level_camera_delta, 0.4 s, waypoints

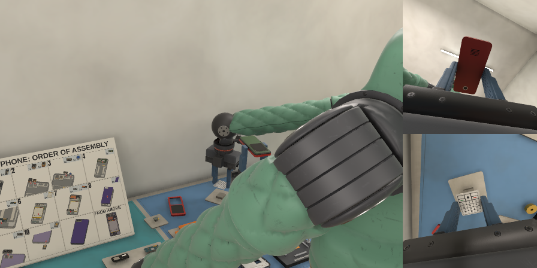R 102 879 1553, 0 100 0, 87 0 -49, 41. L 168 619 1281, 0 -100 0, -94 0 -33, 48. Base. Camera 942, 2 41 91, 100 -4 0

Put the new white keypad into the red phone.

R500369480500553500497 L500500500500500500490 B500500500
